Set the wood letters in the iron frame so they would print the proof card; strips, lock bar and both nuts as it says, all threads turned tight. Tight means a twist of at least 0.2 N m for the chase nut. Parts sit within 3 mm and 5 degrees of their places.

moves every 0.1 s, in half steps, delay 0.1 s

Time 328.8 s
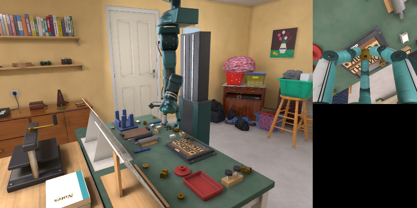C515 R513597482500599514558489580019t500483652i516509652m484509652e521574545

R376452505502538513500
R374452506502536513500
R376452507501536514500
R376454507501536514500
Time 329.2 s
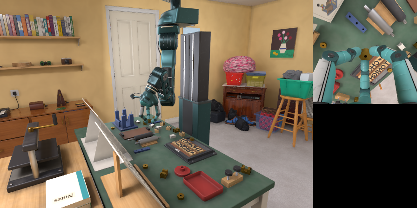C515 R483586484496599516581494558019t500483652i516509652m484509652e515573531

R376452507499536513500
R376452510498536511500
R376452513495536509500
R376450516496536507500
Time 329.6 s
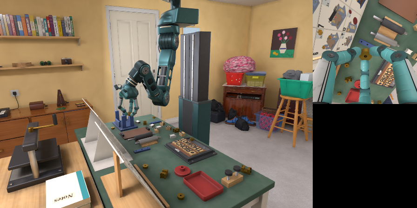C515 R458576486494599516594500535019t500483652i516509652m484509652e502568521

R376450519498534506500
R377450521499530501500
R377450524499526499500
R377452530498524496500
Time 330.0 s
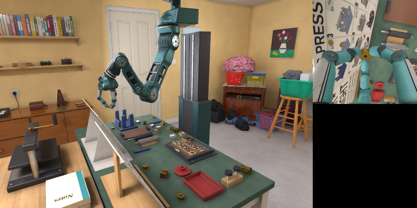C515 R435567490497599515599501515019t500483652i516509652m484509652e489561516

R376456534500522494500
R376466537497518495500
R376478537496516496500t500507497m511495494
R378502541495516493500
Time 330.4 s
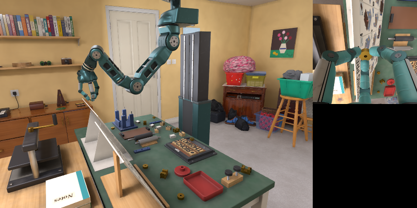C515 R407559499505599514600496499019t500483652i516509652m484509652e464545516

R381526544495514490500m511495495
R390552552492514491500
R403568558490514494500
R416580564488512495500
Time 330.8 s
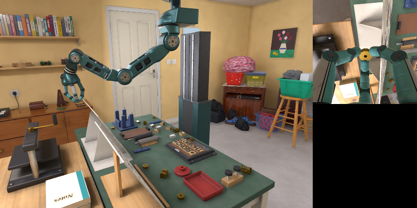C515 R386566508513599509599488490019t500483652i516509652m484509652e454535521

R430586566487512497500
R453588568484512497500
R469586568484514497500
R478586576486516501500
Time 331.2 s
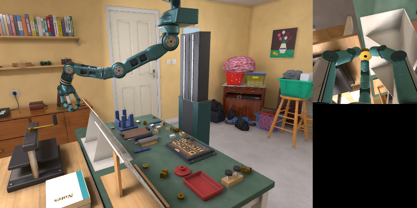C515 R374584522519598499597481482019t500483652i516509652m484509652e445527532

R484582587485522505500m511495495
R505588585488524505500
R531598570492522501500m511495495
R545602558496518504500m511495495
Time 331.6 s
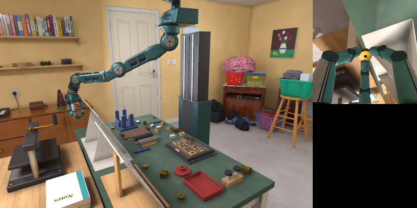C515 R374604541517598486592479468019t500483652i516509652m484509652e445530545

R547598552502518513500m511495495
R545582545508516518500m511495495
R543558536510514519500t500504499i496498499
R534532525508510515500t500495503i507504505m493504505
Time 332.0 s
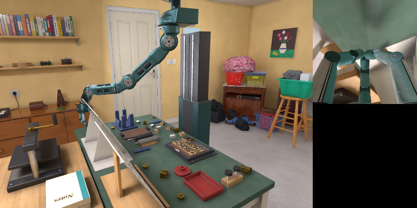C515 R383621550504599488590491457001t500490649i507504648m493504648e461551549

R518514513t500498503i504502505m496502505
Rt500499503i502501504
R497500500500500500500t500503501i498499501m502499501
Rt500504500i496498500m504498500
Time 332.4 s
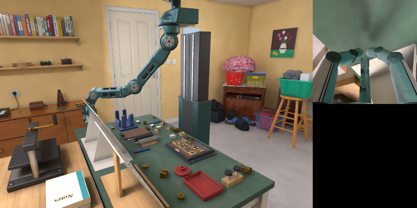C515 R385623552501599490589494454009t500488652i511506653m489507653e466555549

Rt500505500i495497500m504497500
Rt500505500m504498500
R494490498t500494500i505503500m496503500
R476472494502498504500t500487500i510506500m490506500
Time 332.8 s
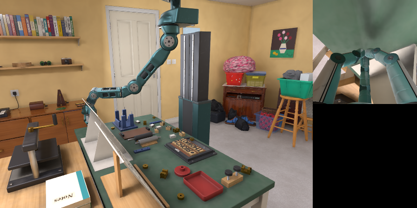C515 R385623552501599490589495454001t500491653i508505653m492505653e465555549

R455448487502494507500t500482499i515509499m485508499
R438422480501490511500t500481500i517510500m483510500
R429406469501488514500t500482500i517510500m483510500
R425406455504486514500t500482500i517510500m483510500
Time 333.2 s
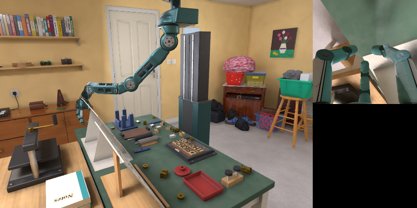C515 R375610549495599490591501459037t500472652i523513652m477513652e461550548

R430410443508482515500t500482500i517510500m483510500
R443410428511482518500t500482500i517510500m483510500
R459418423512482519500t500484500i515509500m485509500
R469432432511484515500
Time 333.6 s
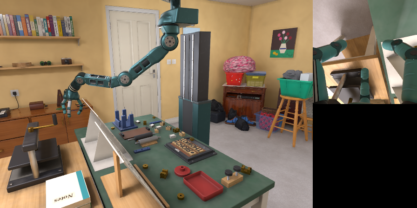C515 R361591536484599495595514471082t500450653i543525653m457525653e453541542

R479454455508490509500
R489476479503496505500
hold
hold
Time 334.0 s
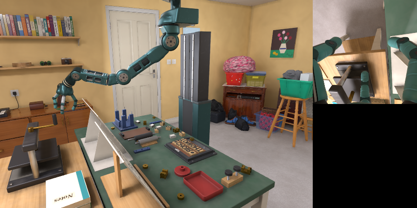C515 R357583528478598499595521478099t500442653i550529653m450529652e451537536

hold
hold
R509480484512496495500
R518456465526490489500
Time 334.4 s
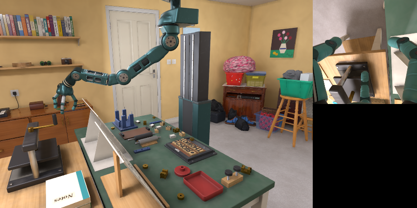C515 R358582528480598502596520479099t500442653i550529653m450529652e451537535

R529430443540486482500
R541416432550484480500
R542404425550484483500
R540406428546486487500
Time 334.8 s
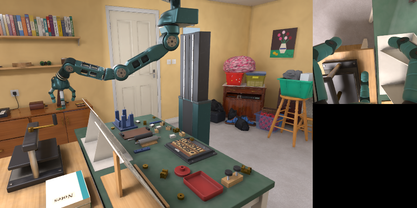C515 R364567517489596527599513494099t500442653i550529653m450529652e449530525

R532420443535488491500
R526440459524492494500
R513468479514496496500
R505490494
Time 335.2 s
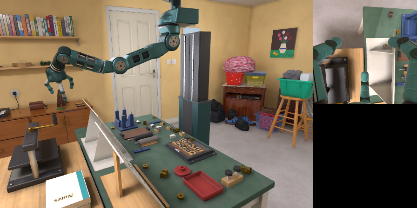C515 R370552506491588547600508503099t500442653i550529653m450529652e449519511

hold
R500502500
R500500497t500503500i498499500m502499500
R499488492499502504500t500509500i493496500m507496500
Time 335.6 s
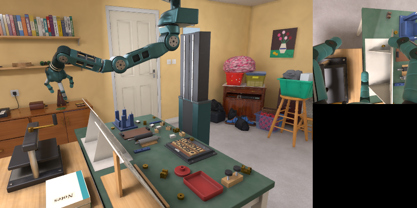C515 R370552506492587549600507504098t500442653i550529653m450529652e449517510

R502476486498502506500t500512500i490494500m510494500
R503470481498504506500t500511500i490494500m510494500
R503472481498504506500t500511500i490494500m510494500
R502482489t500512500i490494500m510494500
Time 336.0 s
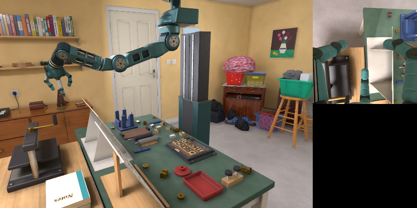C515 R371547503489587548599511501076t500454653i541523653m459523652e450516508

Rt500512500i489494500m510494500
Rt500512500i489494500m511494500
Rt500513500i489494500m511494500
Rt500512500i489494500m511494500
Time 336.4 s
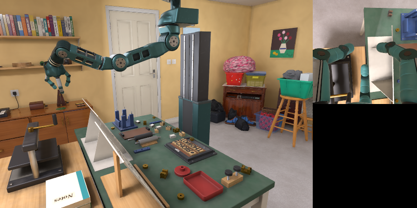C515 R371545502489587547599512501044t500471653i527516653m473516653e450515507

Rt500513500i489494500m511494500
Rt500513500i489494500m511494500
Rt500508500i489493500m511494500 B499500502
Rt500506500i494497500m505497500 B497500505
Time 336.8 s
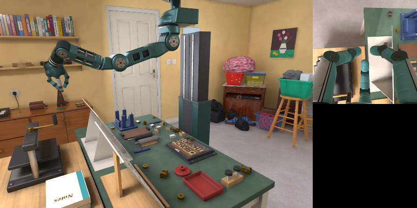C515 R371545502489587547599512501015t500486653i515509653m485509653e450515507

R500500500i494497499m505497499 B494500509
Rt500504499i496498498m504498498 B491500513
Rt500501500i498499500m502499500 B489500517
Rm502499500 B486500521
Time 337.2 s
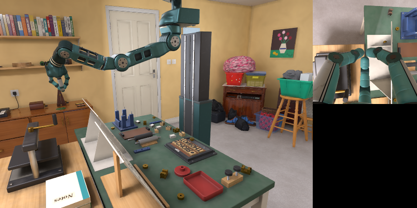C515 R376546498487587547599512505005t500490652i509505652m490506652e455515506

R501498499t500499500 B483500524
B481500528
B479499532
B476499536
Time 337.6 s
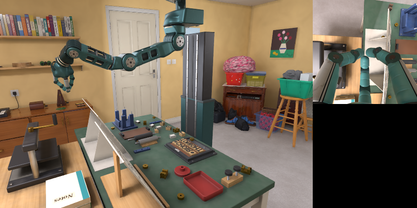C515 R386545490484587546599512511005t500489652i510506653m491505652e462515504

R503500500 B474499538
B472499541
B469499546
B467498549
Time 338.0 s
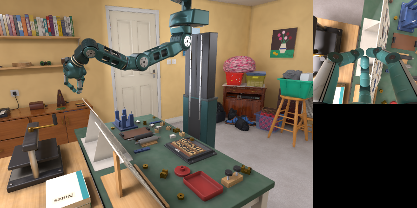C515 R405546478479587544597512523005t500489652i510506653m491505652e478515501

B465498553
R503498500 B463498554
B460498557
B458498561
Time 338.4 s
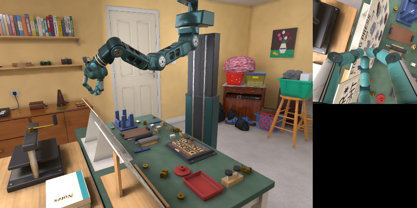C515 R436546465471587539591512540005t500489652i510506653m491505652e507515501

B456497564
R501498501 B455497567
B453497569
B452497570
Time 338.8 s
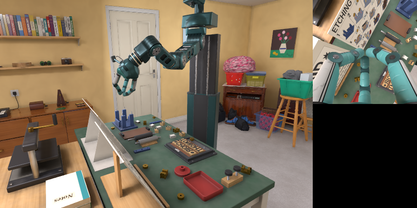C515 R468545458465587534583512555005t500489652i510506653m491505652e527515504

B450496574
B448496576
B447496577
B446496578
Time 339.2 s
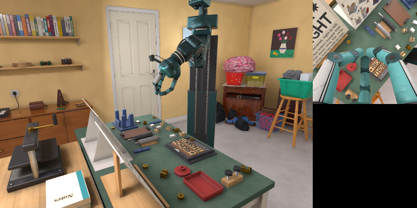C515 R509546456458587525569512571005t500489652i510506653m491505652e557515515

B445495581
B443495583
R500500500 B443495584
B442495584
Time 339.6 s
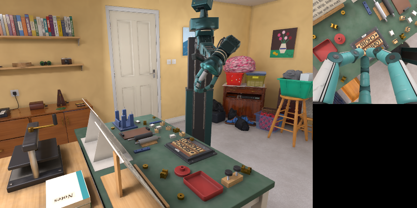C515 R560545468453587513547512588005t500489652i510506653m491505652e593515539

B441495586
B440495587
B440494588
B440494588
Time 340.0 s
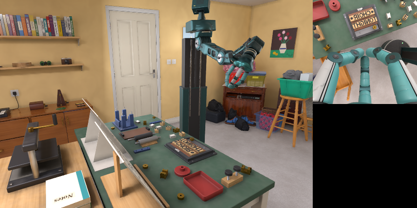C515 R604545491451587500522512597005t500489652i510506653m491505652e617514569

B440494587
B439494587
B439494589
B439494588
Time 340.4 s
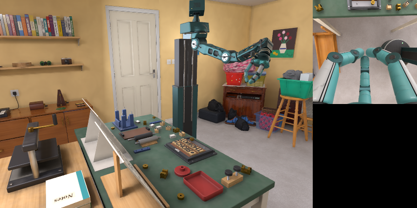C515 R636546521453587489499512599005t500489652i510506653m491505652e629514595

B439494588
B439494587
B441494585
B441495584
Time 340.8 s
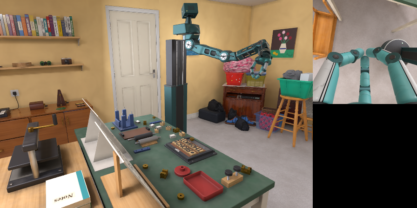C515 R667545569458587475470512594005t500489652i510506653m491505652e638514643

B441495583
B442495582
B443495582
B444495579
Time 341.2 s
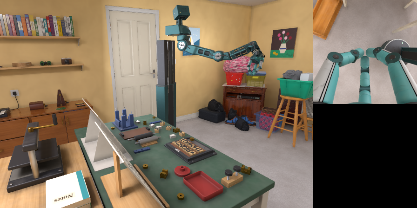C515 R680545616466587465446512584005t500489652i510506653m491505652e634514680

B445495578
B446496576
R498500496 B447496573
B448496571
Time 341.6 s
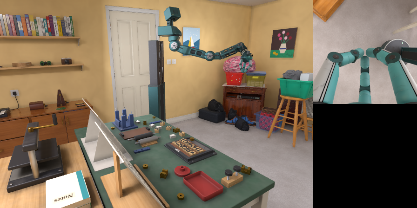C515 R682545656474587459430512570005t500489652i510506653m491505652e625514705

B450497570
B452497567
B453497566
B454497564
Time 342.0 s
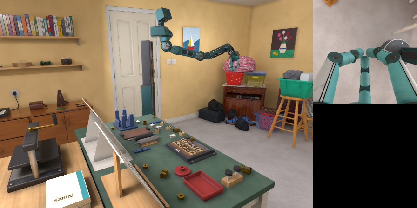C515 R673545701485587454415512551005t500489652i510506653m491505652e603514738

B456497561
B459498559
B461498555
R501502496 B462498552
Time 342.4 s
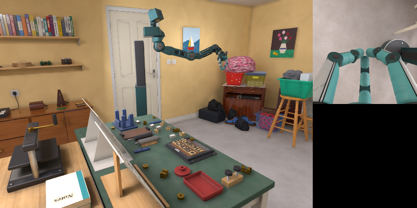C515 R661545730493587452408512537005t500489652i510506653m491505652e589514752

B464498550
B466499547
B468499543
B471499541
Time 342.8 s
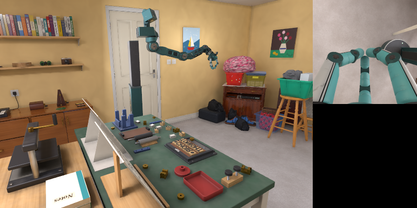C515 R644545756501587451403512520005t500489652i510506653m491505652e566515768

B473499538
B475499534
B477499531
B481499528
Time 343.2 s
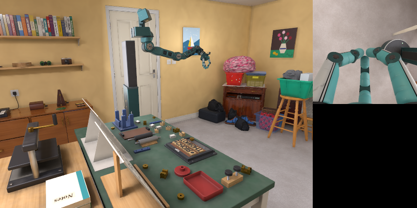C515 R630545772506587452401512509005t500489652i510506653m491505652e551515775

R501500499 B483500525
B485500521
B487500518
R503500497 B490500516
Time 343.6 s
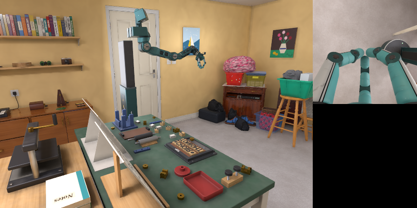C515 R622545780509587452401512504005t500489652i510506653m491505652e544515778

B493500512
B495500509
R501502501
hold
